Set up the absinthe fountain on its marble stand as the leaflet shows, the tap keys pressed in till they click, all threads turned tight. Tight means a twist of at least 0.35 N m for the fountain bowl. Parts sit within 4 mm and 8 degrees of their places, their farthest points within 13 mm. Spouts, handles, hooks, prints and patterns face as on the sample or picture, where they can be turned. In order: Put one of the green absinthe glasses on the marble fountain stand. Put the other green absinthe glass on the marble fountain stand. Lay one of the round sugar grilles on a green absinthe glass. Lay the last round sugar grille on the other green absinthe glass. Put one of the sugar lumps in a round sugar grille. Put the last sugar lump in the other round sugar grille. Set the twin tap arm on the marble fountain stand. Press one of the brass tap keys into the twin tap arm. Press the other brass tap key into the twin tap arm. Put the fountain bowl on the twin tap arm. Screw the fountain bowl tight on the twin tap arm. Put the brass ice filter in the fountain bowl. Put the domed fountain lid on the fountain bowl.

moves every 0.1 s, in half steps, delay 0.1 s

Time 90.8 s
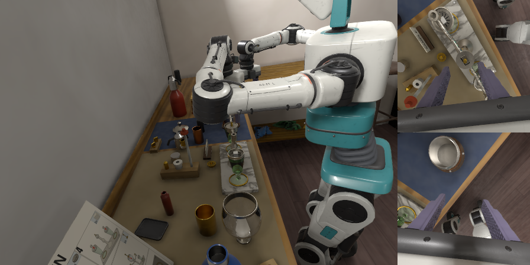C528 R549617526499600500590501544079e613550563 L512596445500600500590500456060e500548374

R543498471 L442492451500490500500e515498447
R526500485 L466500470498494499500
L490500490
hold
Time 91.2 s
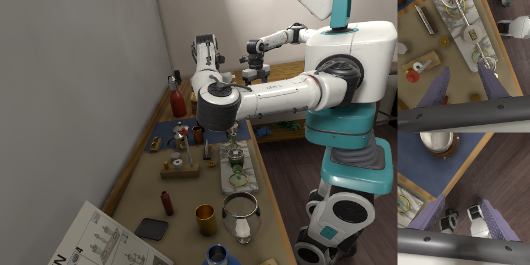C528 R556616520499600500590501544079e618550564 L502594436501600500592499461060e502547364

hold
B500500499
B504500491
B511500476
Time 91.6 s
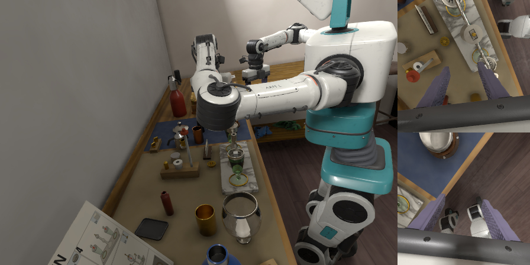C528 R556616521500600500590500544079e618550564 L502594437501600500592499461060e502547364

L497500505 B519499459
L499502506500500500500 B525499446
R501500503 B529499438
R502500501 B530498436
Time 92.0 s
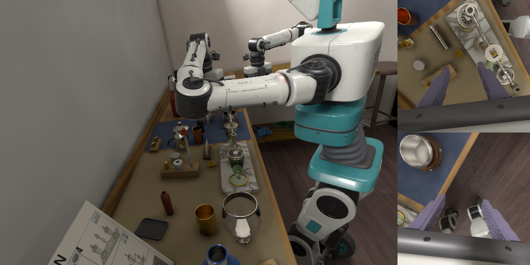C528 R562617534500600500595500531079e627550568 L496594458500600500586500449060e489547383

L499500502 B528498439
B524499447
L501498498 B518499460
R499498497 B511499476
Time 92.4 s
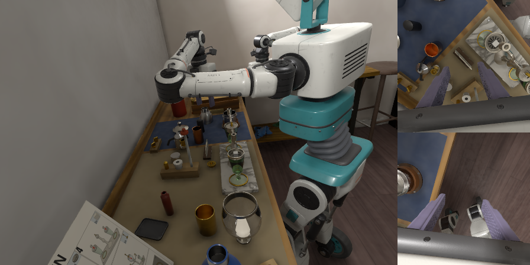C528 R571617550500600500599501514079e642550572 L493594488500600499575499434060e472547416

L500498496 B504500490
R499498497 B500500489
B499500476
B499500460
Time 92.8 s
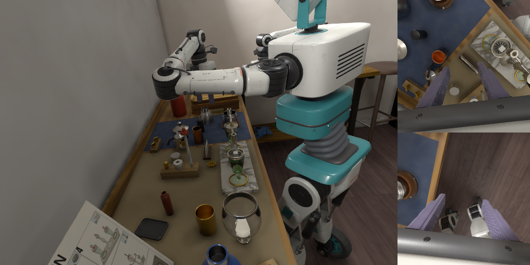C528 R575616552500600500600500509079e647550572 L494594494500600500572500431060e469547425

R503502504 L503500504 B500500447
B500500438
B500500433
B500500432
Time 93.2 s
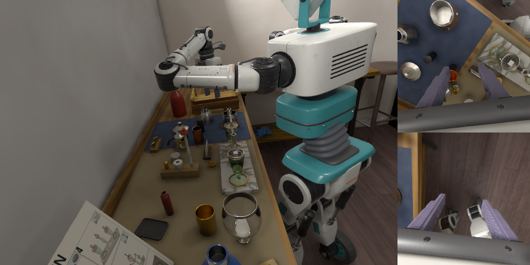C528 R594616556500600500600500492079e666550563 L504594511500600500559500419060e467547446

B501500435
B500500442
R500500500 B500500452
B500500464
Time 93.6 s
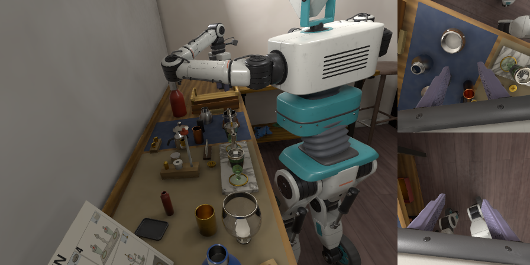C528 R615617555499600500596501473079e688550548 L518594529500600499543499410060e469547473

B500500479
R497500501
L496500498
hold
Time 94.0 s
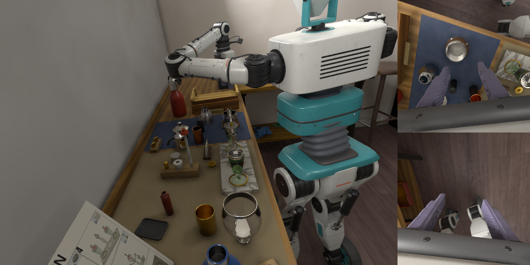C528 R620616554499600500595501468079e695550541 L523594533500600500538500407060e472547483

hold
hold
R522500505 L466512504500496500466
R545500509 L429526509500490500500
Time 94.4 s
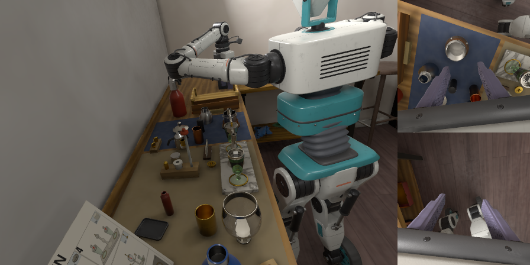C528 R621616555500600500595500468079e694550542 L521594533500600500538500407060e471547482

R560500512 L412532512500486500500
R567500516 L407536513500486500500
R563500514 L404536514502488501500
R552500510 L402536513501488503500
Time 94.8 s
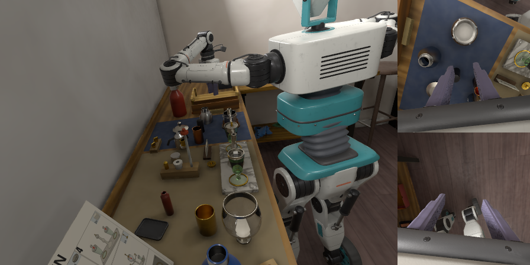C528 R634616558499600500595501468079e705551535 L501601536501600499547499412030e467551473

R529500505 L401536510501486503500
R510500503 L401536506502486501500
L401536499502486501500e494506469
L402538492499486502500e495504472
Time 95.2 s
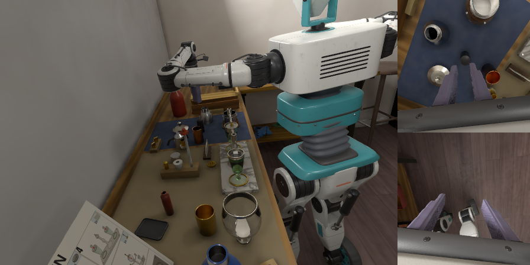C528 R640616559499600500595501468079e710552531 L479609538501600500556499417026e465554466

L405536487501486503500e495504475
L406536481502486501500
L407536475502486501500
L407536470501486503500
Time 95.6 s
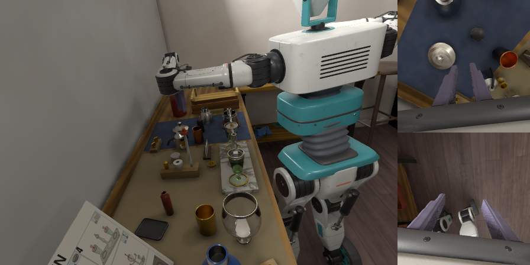C528 R640616559500600500595500468079e710552531 L458618534501600500565499424026e464556460

L407536466499486502500
L409536462500486500500
L410536460502486501500
L413534460501486503500
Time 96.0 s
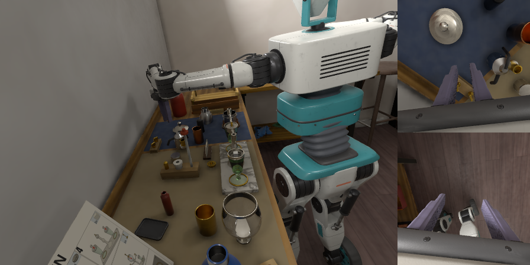C528 R639616559499600500595500468079e710552531 L440625527501600500572499430026e463557456

L420532463499488502500
L430528469499490502500
L459516483501494503500
L487504495
